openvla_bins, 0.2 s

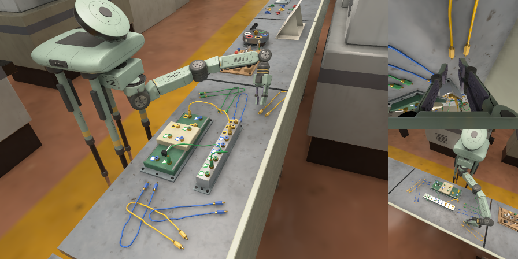R 361 -152 1445, -7 99 11, 71 13 -69, 24. Base. Camera 893, -9 -77 -63

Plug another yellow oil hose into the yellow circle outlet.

131 136 133 128 128 128 51 128 128 128
